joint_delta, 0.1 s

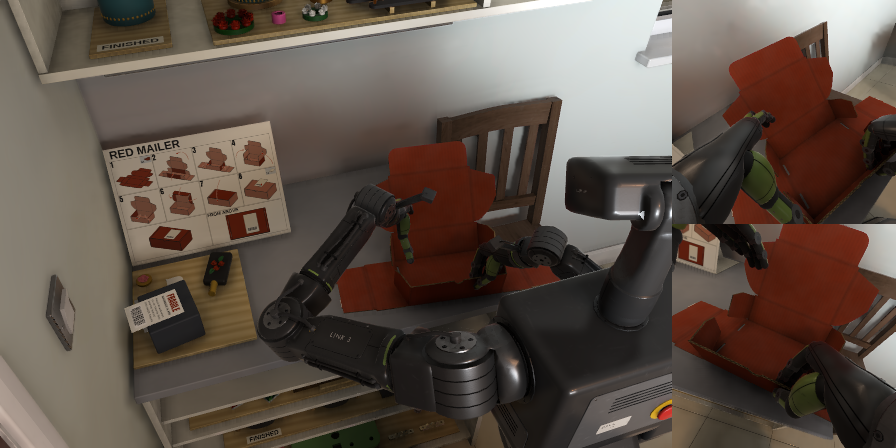R joints 23 20 -38 127 17 -94 63, 416 -41 834, -2 37 -93, 99 -9 -6, 0, tips 16 35 123, 21 47 124, 4 48 124, -13 48 121, -27 48 109. L joints 64 42 -58 105 69 -68 42, 507 89 926, -16 -32 -94, -93 35 4, 96, tips 15 37 106, 21 -130 107, 4 -131 108, -13 -131 105, -31 -125 83. Torso joints 364. Base. Camera -335 487 1794, 72 -19 -66, -29 -96 -3

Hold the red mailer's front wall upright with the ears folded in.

R500499499499499499501500t503529487i499487493m501491494r501496498l500500500 L510504493503482469631500t500500500r500500500l500500500 B500500500
